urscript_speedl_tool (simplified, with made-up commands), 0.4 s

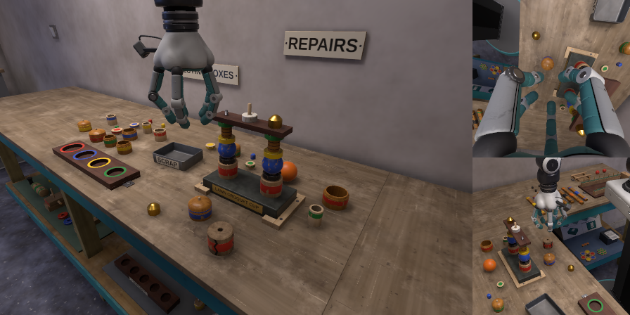R -92 158 493, 0 100 0, 98 0 19, 50, tips 0 -33 146, 32 -11 146, 20 27 146, -19 27 146, -31 -10 146. Base. Camera 387, 0 45 89, 100 1 0

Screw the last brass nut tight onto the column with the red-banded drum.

speedl(in_tool([0.026, -0.154, 0.128, 0.00, -0.01, -1.75]), a=5)
rq_move(174)
set_thumb([0.000, 0.000, 0.000])
set_index([0.000, 0.000, 0.000])
set_middle([0.000, 0.000, 0.000])
set_ring([0.000, 0.000, 0.000])
set_little([0.000, 0.000, 0.000])
set_base([0.000, 0.000, 0.000])
